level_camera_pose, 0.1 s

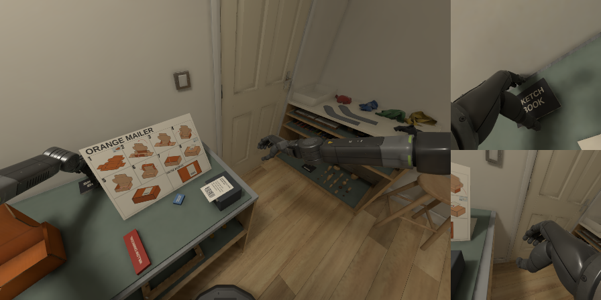R 165 441 506, -46 86 23, -12 -32 94, 44, tips 15 17 124, 21 77 126, 4 76 125, -12 77 121, -28 79 109. L -619 551 459, 0 100 -1, 66 0 -75, 96, tips 15 12 123, 21 -104 125, 4 -106 126, -13 -107 122, -27 -101 104. Base. Head 0 38. Camera 1398, 0 65 76, 100 0 0
R541610377454586523488468594044t500500500i500500500m500500500r500500500l500500500 L345638365500600499566500425096t500500500i500500500m500500500r500500500l500500500 B500500500 E500500

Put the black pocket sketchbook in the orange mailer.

R541610376454586523488468594044 L346639365500600499566500425096i500498499l499497498
